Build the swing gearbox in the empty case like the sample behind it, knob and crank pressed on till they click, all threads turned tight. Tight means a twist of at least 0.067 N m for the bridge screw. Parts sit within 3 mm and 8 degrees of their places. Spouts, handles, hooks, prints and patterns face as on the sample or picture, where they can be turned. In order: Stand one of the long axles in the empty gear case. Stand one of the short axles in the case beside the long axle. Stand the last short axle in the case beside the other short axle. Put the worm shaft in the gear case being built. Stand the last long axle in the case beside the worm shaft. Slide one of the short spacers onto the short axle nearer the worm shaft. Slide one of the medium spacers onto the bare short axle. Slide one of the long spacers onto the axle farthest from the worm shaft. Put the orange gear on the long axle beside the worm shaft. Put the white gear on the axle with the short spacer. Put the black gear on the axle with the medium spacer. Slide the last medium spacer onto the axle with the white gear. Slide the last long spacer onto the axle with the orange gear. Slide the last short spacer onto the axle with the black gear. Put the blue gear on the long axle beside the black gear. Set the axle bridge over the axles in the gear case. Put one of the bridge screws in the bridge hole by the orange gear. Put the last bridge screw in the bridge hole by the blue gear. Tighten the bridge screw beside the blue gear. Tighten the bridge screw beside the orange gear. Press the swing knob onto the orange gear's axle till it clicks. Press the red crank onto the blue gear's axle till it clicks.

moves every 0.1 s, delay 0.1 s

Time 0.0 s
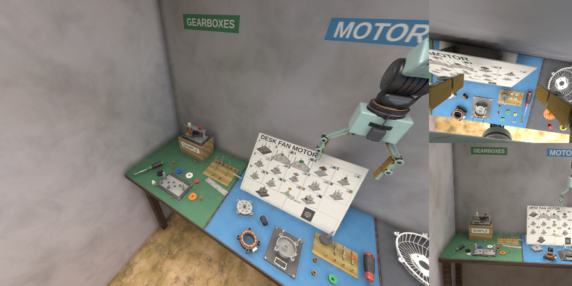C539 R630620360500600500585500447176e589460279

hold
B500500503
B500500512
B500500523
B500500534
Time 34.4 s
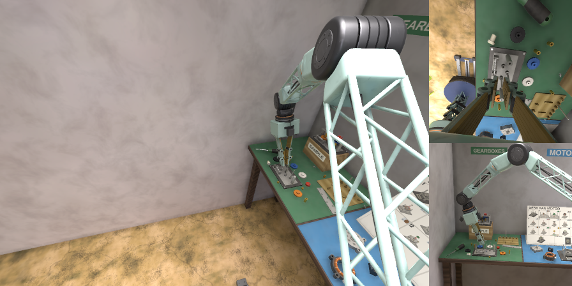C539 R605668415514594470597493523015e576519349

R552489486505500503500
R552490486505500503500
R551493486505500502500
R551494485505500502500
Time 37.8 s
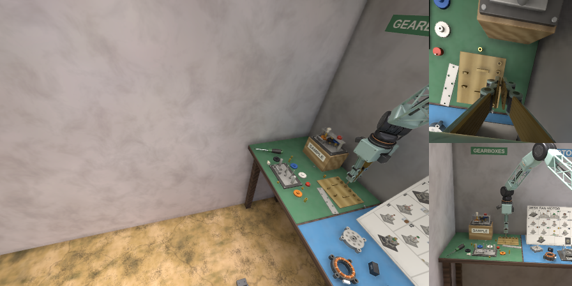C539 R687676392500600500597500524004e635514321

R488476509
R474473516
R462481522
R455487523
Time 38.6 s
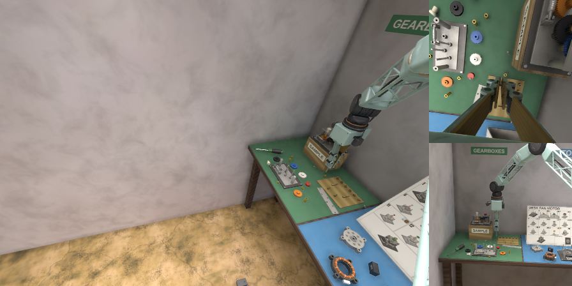C539 R657664407501600499597499524004e616505325

R450498515
R449500514
R449501513
R450503512
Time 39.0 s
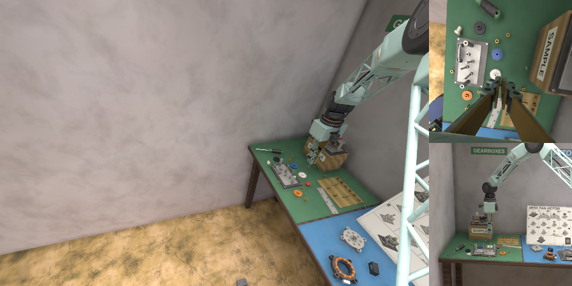C539 R635663413501600500597499525004e603502329

R449505511
R449508510
R452510509
R464515506501499502500
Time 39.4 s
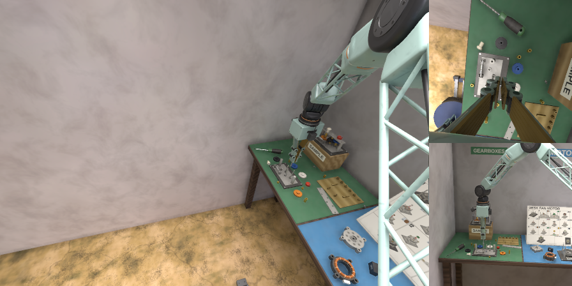C539 R613666418501600499597499524004e590502333

R478517503
R491512501
R499503500500500501500
hold
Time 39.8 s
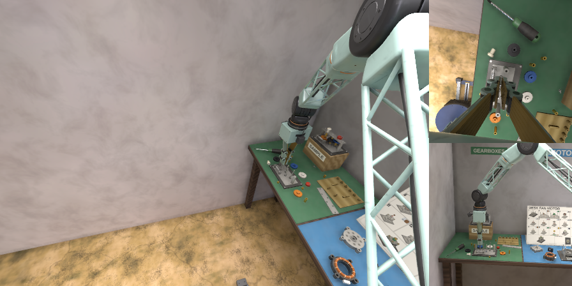C539 R604671419500600500597500525004e584505337

hold
hold
R500501500
hold
R500503500
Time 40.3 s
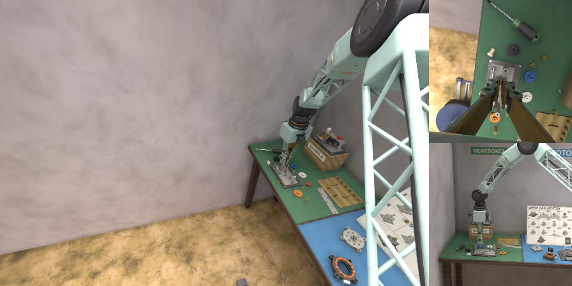C539 R604671419500600500597500525004e585505337

R500505500
R500506501
R500505500
R500506500
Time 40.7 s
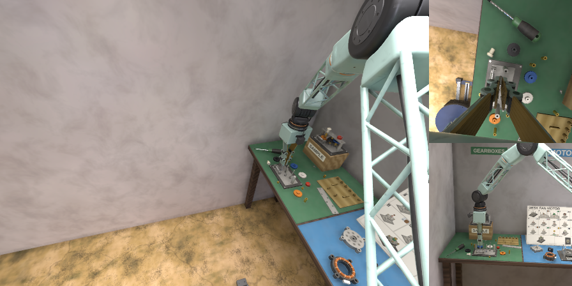C539 R604673420500600500597500525004e585506338

R500506500
hold
R500502500
hold
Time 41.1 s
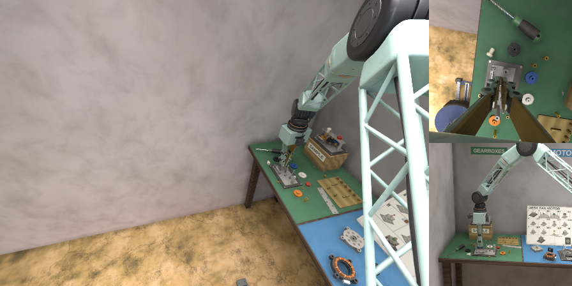C539 R604675420500600500597500525004e585507338

hold
R500500500
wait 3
R500500500500500500510
R500500500500500500504
hold
hold
R500495500
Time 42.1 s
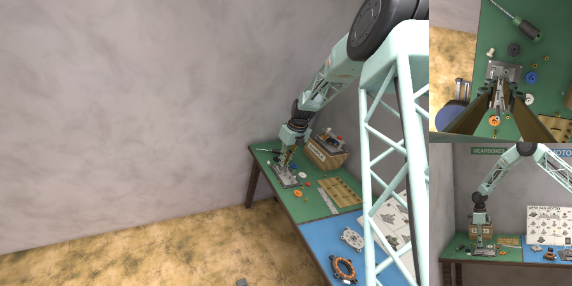C539 R604675420500600500597500525011e585507338

R500481500
R504472498
R514474494
R526485487500500500511
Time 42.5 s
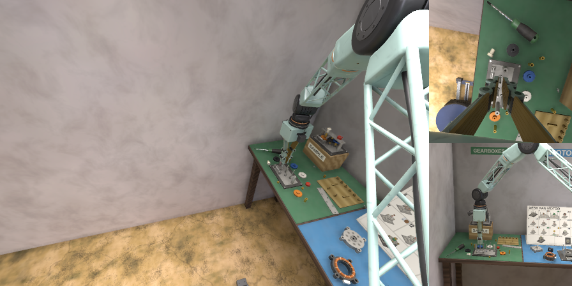C539 R605667419500600500597500525010e585503335

R535498478
R538509470500501501500
R534518463
R525523459
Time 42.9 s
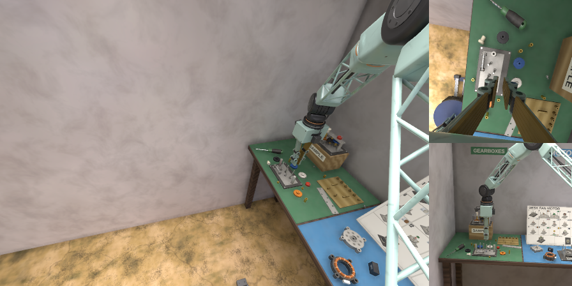C539 R619666410500600501597500525020e593498329

R513527457
R504529461
R498526471499501499500
R496520483
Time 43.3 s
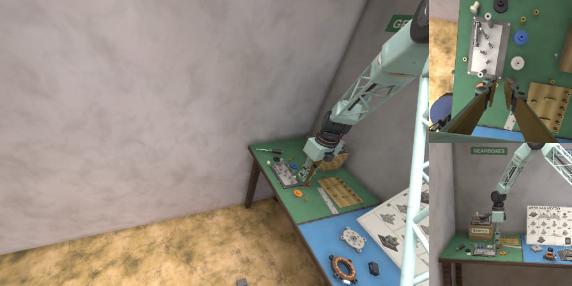C539 R626677392499600501597501525021e601498326

R497511493498500499500
hold
hold
hold
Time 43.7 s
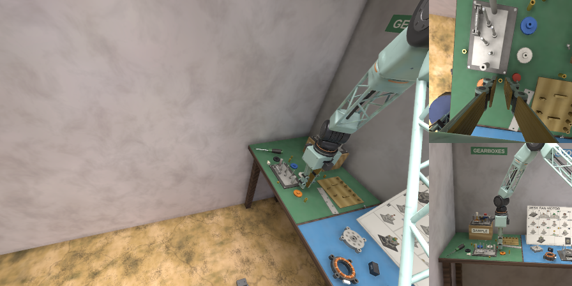C539 R625683388500600500597500524021e601499327

R500507500
R500514500
R500515501
R500510500
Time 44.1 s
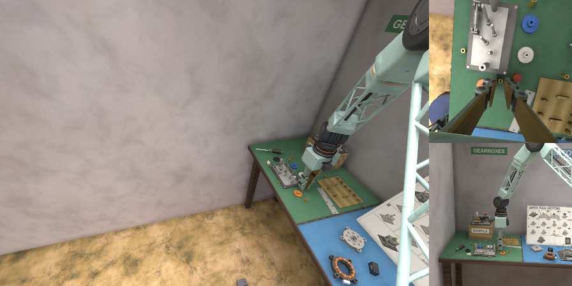C539 R625686388500600500597500524021e602502329

R500505500
R500502500
hold
R500500500500500500479
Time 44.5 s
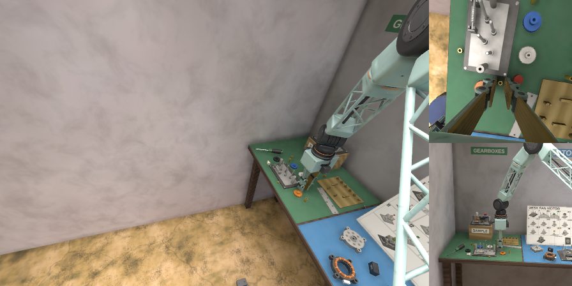C539 R625689388500600500597500524021e602504330

R500500500
hold
hold
hold
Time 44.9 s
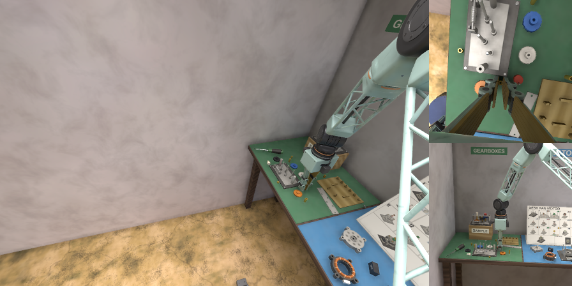C539 R625688388500600500597500524010e602503330

hold
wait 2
R503488506
R506476514
R506468528
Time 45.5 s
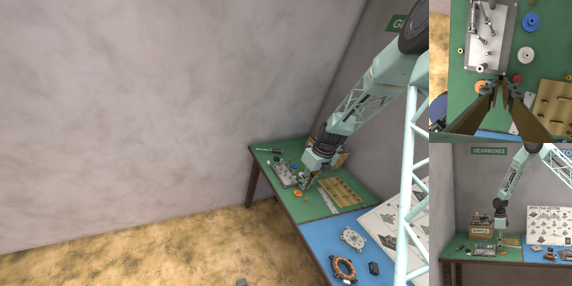C539 R626685390500600499597500524010e602503330

R503468534
R493469538500499500500
R482473538
R470479533
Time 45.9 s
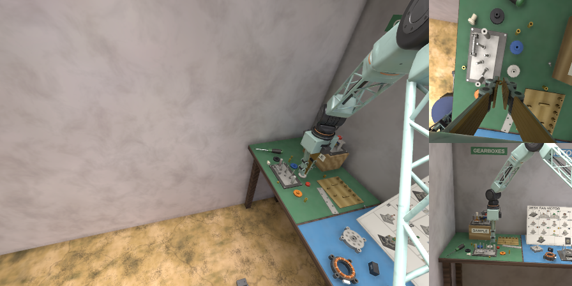C539 R624671404499600499597501525010e599500329

R464486527
R469498518
R480509510
R491514504
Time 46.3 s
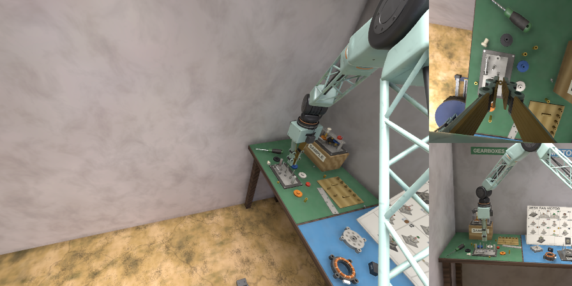C539 R611667414501600499597499525010e589501333

R497512500
R500507499
hold
hold
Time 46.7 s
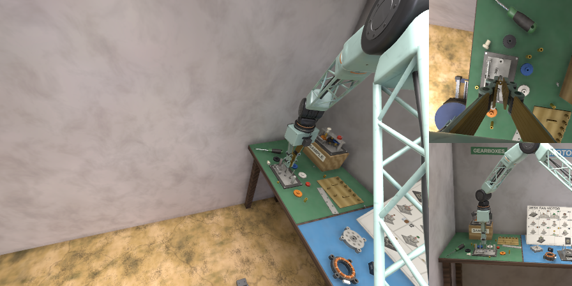C539 R610672415500600500597500525010e588503335

R500508500
R500516500
R500521500
R500519500
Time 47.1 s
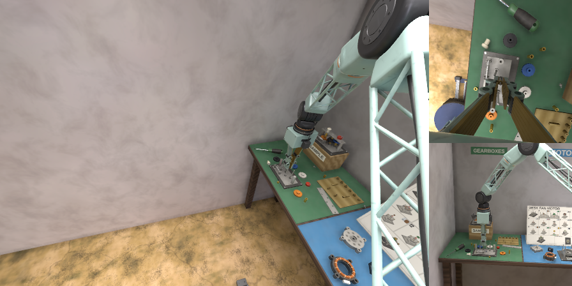C539 R610676415500600499597501525010e589505336

R500516500
R500511500
R500504500
hold
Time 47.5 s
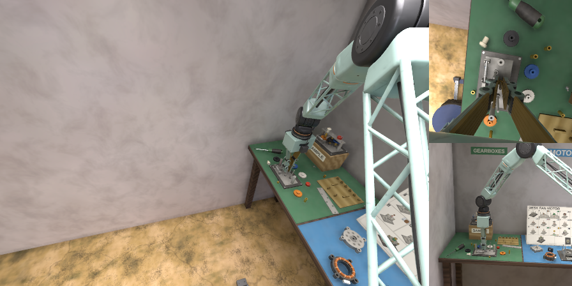C539 R610682415500600500597500525010e590510339

hold
R500500500500500500510
R500500500500500500506
hold
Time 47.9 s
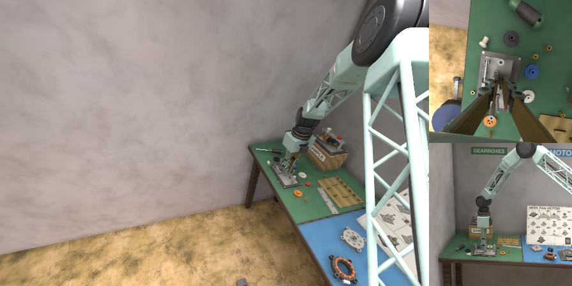C539 R610682415500600500597500525017e590510339

hold
R500492500
R500476500
R501463501
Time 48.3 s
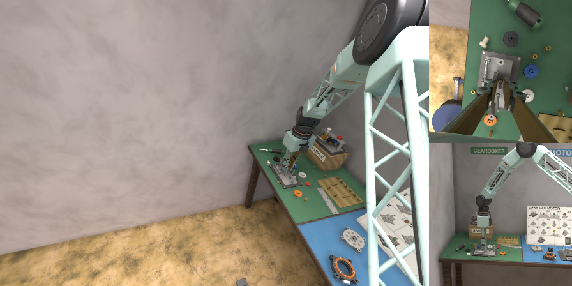C539 R610680414500600500597500525016e589509339

R502458503500499500500
R509469513500498500506
R519487528499498500500
R527506540499497501500
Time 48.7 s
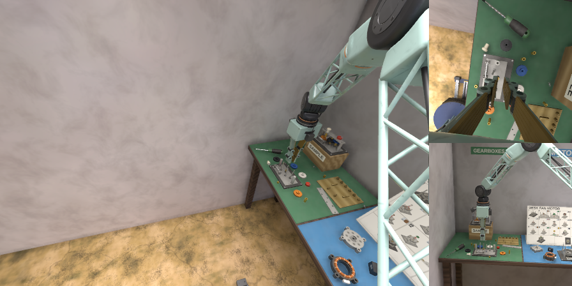C539 R613664419500600501596499527016e589501333

R529517544499497501500
R529522543501497500500
R528528541502497499500
R524529534502497499500
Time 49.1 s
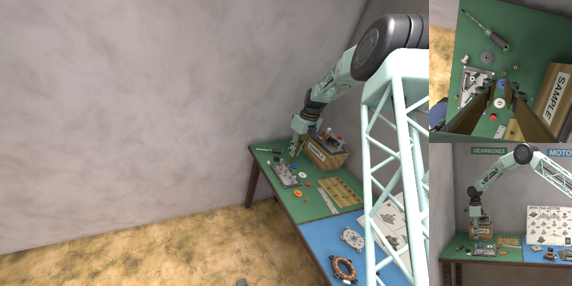C539 R625671437499600498595502531022e596518343

R517529525502497499500
R509522514
R503511505
hold
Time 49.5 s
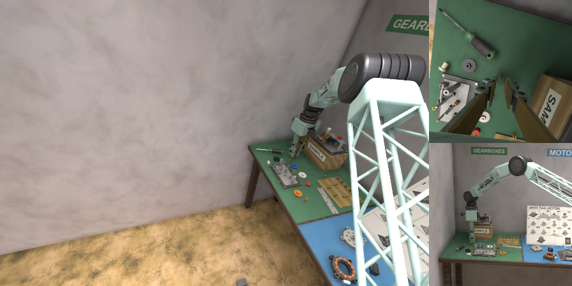C539 R631681446499600498594502534022e601535351

R500500500
hold
R500504501
R500511501
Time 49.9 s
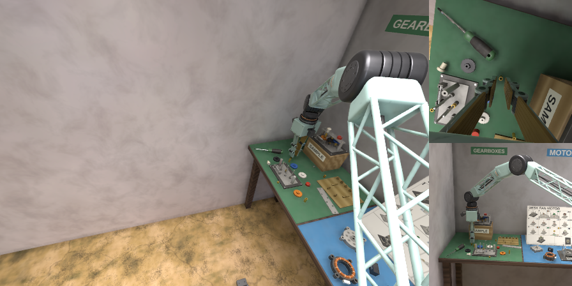C539 R631681446500600500594501534022e601535351

R500515500
R500513500
R500508500
R500505500
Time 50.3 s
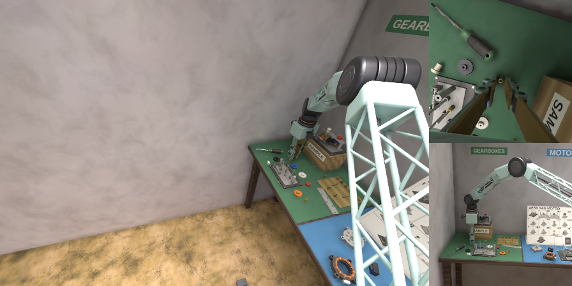C539 R631687446500600500594501534022e601538352

hold
R500500500500500500478
hold
hold
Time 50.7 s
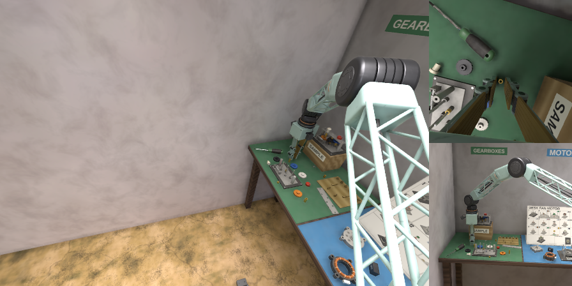C539 R631687446500600500594501534021e601538353

hold
hold
hold
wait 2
R497487495500499500500
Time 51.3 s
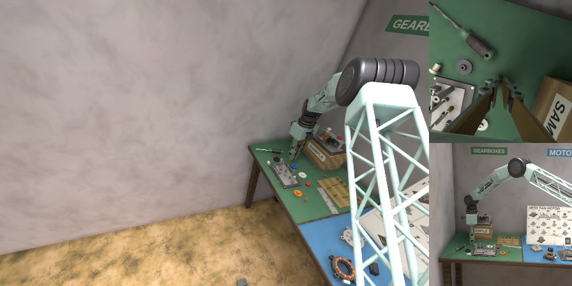C539 R631687446500600500594501534010e601538353

R494474489500498500500
R487467479500498500500
R482470470499497500500
R478473463499497500500
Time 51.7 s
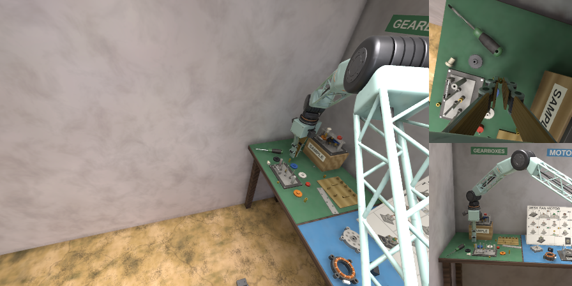C539 R627677440500600501593499536010e599527348

R477474461498497500500
R476479461497497501500
R476482460497497501500
R475486458497497501500
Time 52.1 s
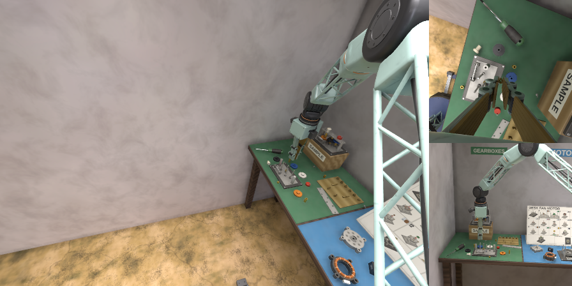C539 R617667423501600502591498541010e592507337

R476492460498497501500
R482505471498498501500
R490516483497498501500
R496518493
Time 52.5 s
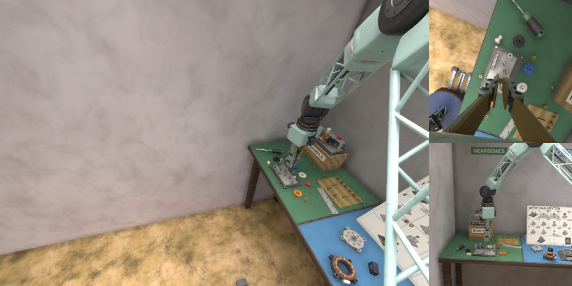C539 R608665408501600502590498544010e587495328

R499514498
R500506500
hold
hold
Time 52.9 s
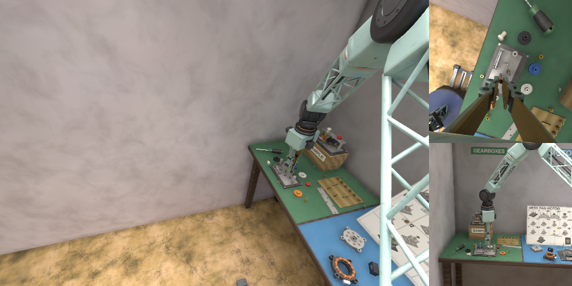C539 R607670407500600500589500545010e587498331

R500509500
R500517500
R500521500
R500519500
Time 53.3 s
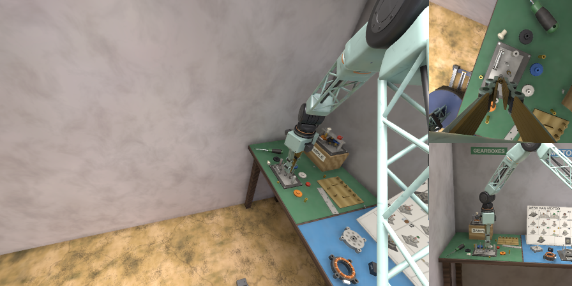C539 R607675407500600499589500545010e587500332

R500516500
R500512500
hold
R500501500
